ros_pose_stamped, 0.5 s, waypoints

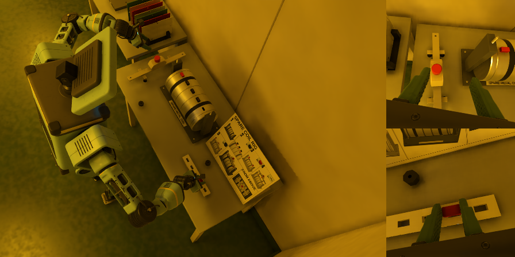R 450 -488 56, 64 0 -77, 0 -100 0, 29. L 502 289 329, 63 -11 -77, -18 -98 0, 65. Base. Camera 3 -855 1826, 28 34 -90, 87 -48 9
right_pose: {position: {x: 0.4497, y: -0.4878, z: 0.0561}, orientation: {x: 0.940, y: 0.003, z: 0.341, w: 0.001}}
right_gripper: {position: 0.0289}
left_pose: {position: {x: 0.5024, y: 0.2890, z: 0.3291}, orientation: {x: 0.936, y: -0.088, z: 0.339, w: 0.030}}
left_gripper: {position: 0.0645}
base: {forward: 0.0000, left: 0.0000, turn_left: 0.000}

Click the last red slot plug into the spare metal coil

right_pose: {position: {x: 0.4866, y: -0.3543, z: 0.1947}, orientation: {x: 0.940, y: 0.003, z: 0.340, w: 0.001}}
right_gripper: {position: 0.0000}
left_pose: {position: {x: 0.5024, y: 0.2891, z: 0.3289}, orientation: {x: 0.936, y: -0.088, z: 0.339, w: 0.030}}
